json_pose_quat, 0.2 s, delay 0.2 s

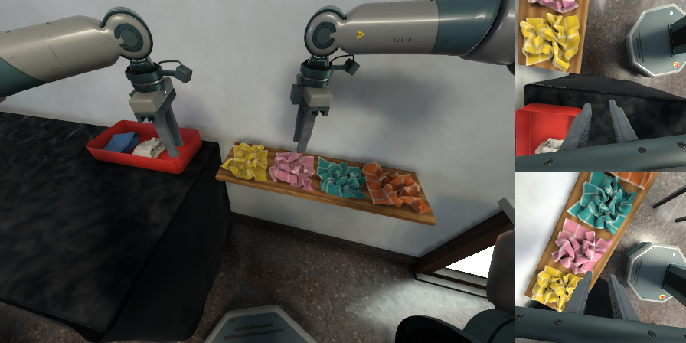R 553 -174 198, 0 2 -100, -100 0 0, 34. L 564 178 198, 0 -1 -100, -100 6 0, 36. Base. Head -6 46. Camera 134 -8 524, 69 -7 -72, -10 -100 0
{"right": {"position": [0.553, -0.174, 0.198], "rotation": [0.008, -0.706, 0.708, 0.005], "gripper": 0.034}, "left": {"position": [0.564, 0.178, 0.198], "rotation": [0.004, 0.684, -0.729, 0.004], "gripper": 0.036}, "base": [0.000, 0.000, 0.000], "head": [-0.099, 0.799]}

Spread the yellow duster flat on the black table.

{"right": {"position": [0.570, -0.122, 0.156], "rotation": [0.048, -0.699, 0.713, 0.032]}, "left": {"position": [0.615, 0.128, 0.156], "rotation": [0.032, 0.585, -0.810, 0.025]}, "head": [-0.101, 0.799]}
